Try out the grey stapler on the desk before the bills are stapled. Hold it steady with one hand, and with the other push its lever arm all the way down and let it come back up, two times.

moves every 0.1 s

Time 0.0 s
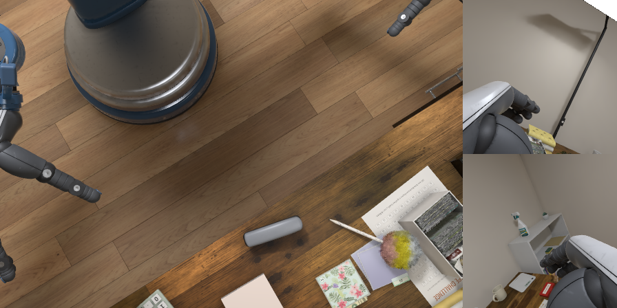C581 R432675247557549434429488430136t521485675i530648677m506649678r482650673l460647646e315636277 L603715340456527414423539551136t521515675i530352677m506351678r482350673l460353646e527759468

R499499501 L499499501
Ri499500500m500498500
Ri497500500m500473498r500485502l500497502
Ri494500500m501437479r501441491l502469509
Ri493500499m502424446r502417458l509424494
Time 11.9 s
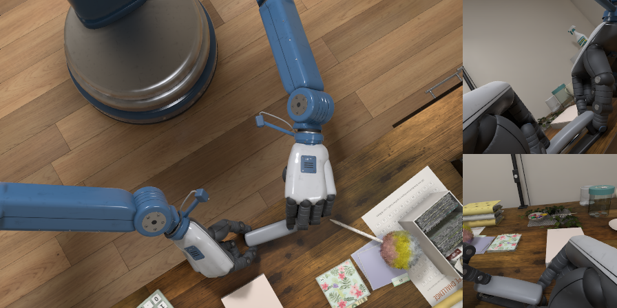C581 R511779241562576520531500405010t522545676i522588678m510564589r485561580l469559573e362688269 L537770251496571430505570571000t530438614i524431677m508438605r486443594l469445585e517762420

L498509500
L498507499
L498504499
L498498499i500502499
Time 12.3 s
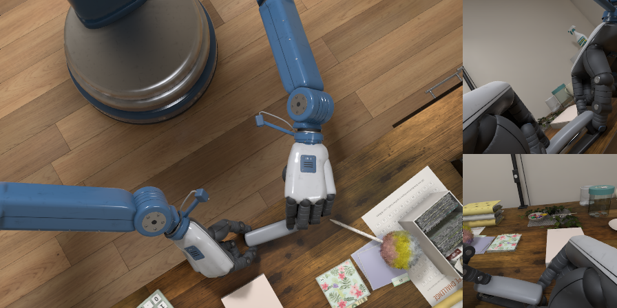C581 R511779241562576520531500405010t522545676i522588678m510564589r485561580l469559573e362688269 L537770251496571430505570571000t530438614i524430677m508438605r486443594l469445585e517762421

L498490499
L498482499i500502499e497499492
L499477500i500503499e497498491
L499478501i500502500
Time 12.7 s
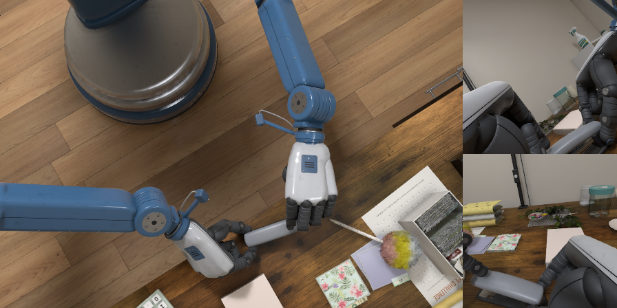C581 R511779241562576520531500405010t522545676i522588678m510564589r485561580l469559573e362688269 L537763250496572430505570571000t530438614i525433676m508438605r486443594l469445585e516762419

L500481501
L500488501i500499500
hold
hold
hold
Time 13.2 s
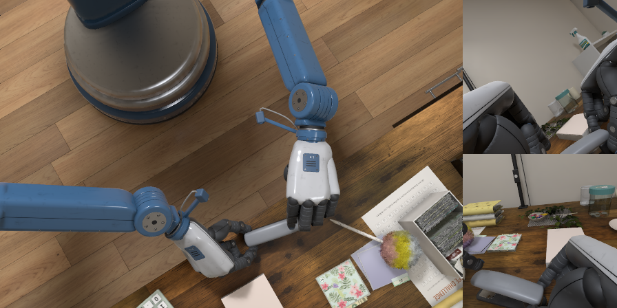C581 R511779241562576520531500405010t522545676i522588678m510564589r485561580l469559573e362688269 L537759251496572430505570572000t530438614i525435676m508438605r486443594l469445585e516761418

L500499502i499498501
hold
L499499502i500497501
hold
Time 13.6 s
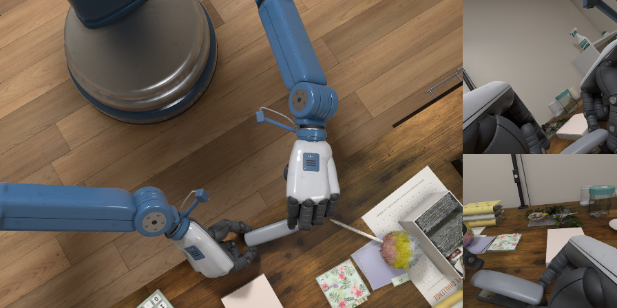C581 R511779241562576520531500405010t522545676i522588678m510564589r485561580l469559573e362688269 L537759251496572430505570572000t530438614i525433677m508438605r486443594l469445585e516761418

hold
hold
Rt501511497i502489497r500500499 L499494504
Rt500502500i500498500r500500499 L498489508
Rt500499500i500501500r500500501 L496484514
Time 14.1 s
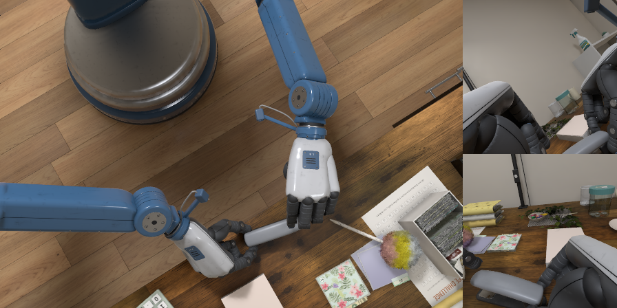C581 R511779241562576520531500405011t522544677i522589678m510564589r485561580l469559572e362688269 L536757252496572430505570572000t530438614i525432677m508438605r486443594l469445585e515762419

Rr500500501 L494481518
Ri500501500 L492479522
R499498501t500499500 L492479525
R498497501t500496500i499504500r500500499 L491481526
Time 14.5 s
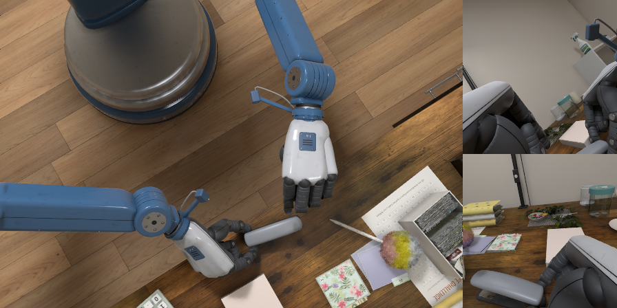C581 R511779241562576521531500405013t521542677i522591679m510564589r486561581l469559572e362688269 L533749261496572430505570571000t530438614i525432677m508438605r486443594l469445585e514764425

R497496500t500492500i499508499m500500503r500499502l500499502 L490483527e495505514
R496494500t500490500i500511499m500498510r500500506l501497507 L491485526
R493490499t500490500i500510500m500499507r500499506l501498505 L491488525
R487484499t500492500i500508500m500497507r500499504l502497505 L492491522
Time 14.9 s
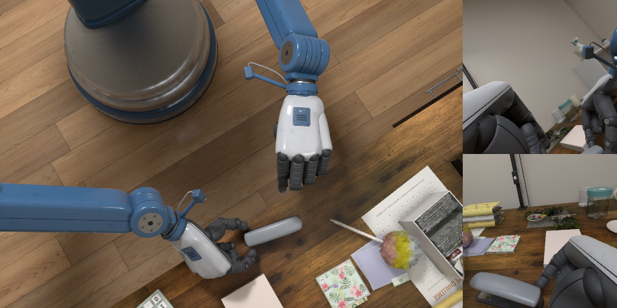C581 R509777240562576520531500405026t521533677i521600678m510562596r486560585l469557577e360686269 L530744271496571430505570571000t530438614i525432677m508438605r486443594l469445585e511767433

R481477499m499500508r500496506l501498504 L493494520
R475470503r500497505e478476496 L495496516
R472466508r500498504l500500503 L496498511
R472465513r500500503
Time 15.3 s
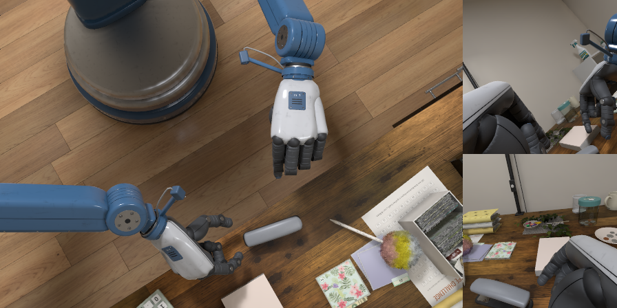C581 R499765241562576520530499405035t521527677i521606678m509562605r486556592l470554582e348678268 L527742279496572430505570571000t530438614i525432677m508438605r486443594l469445585e510768438

R473468516r500501502l501501502 L499499502
R477473517
R482478515
R488485512l500500501
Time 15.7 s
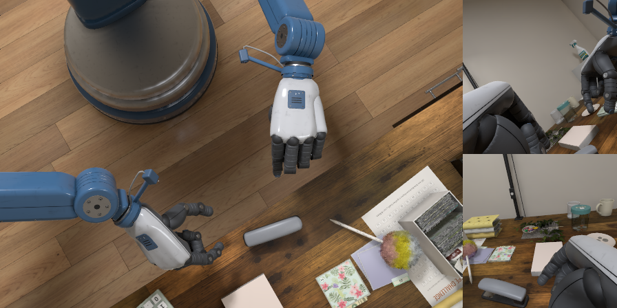C581 R489753248562576519530499405036t521527677i521606678m509562605r486557594l470555584e336671269 L527742279496572430505570572000t530438614i525432677m508438605r486443594l469445585e510768439

R494490508
hold
R499498502
hold
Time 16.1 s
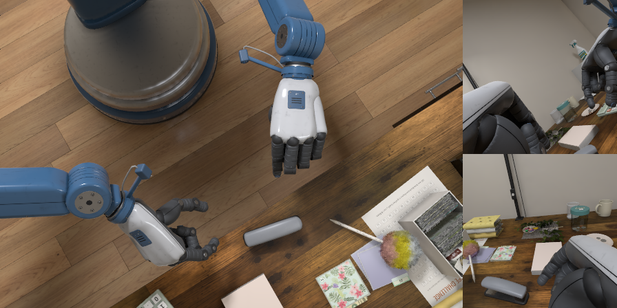C581 R487751249562576520531500405036t521527677i521606678m509562605r486557594l470555585e334670269 L527742279495572431505570572000t530438614i525432677m508438605r486443594l469445585e510768439

L500499502
hold
hold
hold
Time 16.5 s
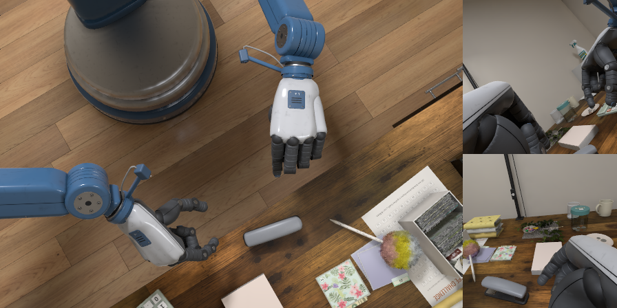C581 R487751249562576521531500405036t521527677i521606678m509562605r486557594l470555585e334669269 L527742279495572430505570572000t530438614i525432677m508438605r486443594l469445585e510768439

L500499501
hold
hold
hold
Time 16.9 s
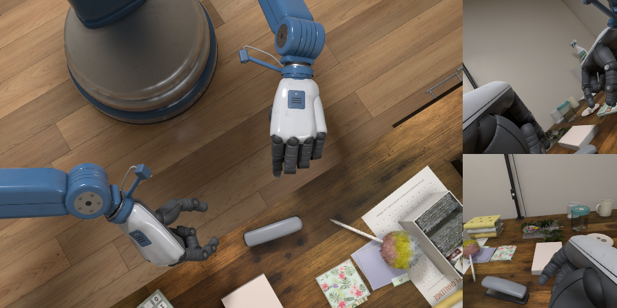C581 R487751249562576521531500405036t521527677i521606678m509562605r486557594l470555585e334669269 L527742279496572431505570572000t530438614i525432677m508438605r486443594l469445585e510768439

hold
hold
hold
hold
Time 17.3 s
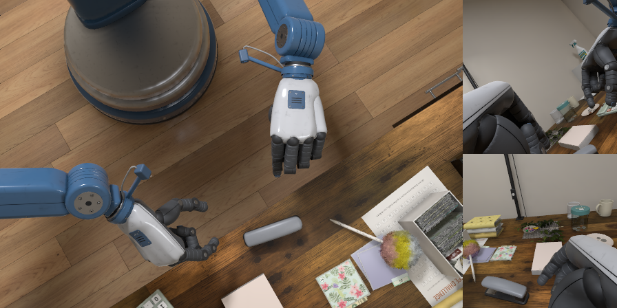C581 R487751249562576521531500405036t521527677i521606678m509562605r486557594l470555585e334669269 L527742279496572431505570572000t530438614i525432677m508438605r486443594l469445585e510768439

done
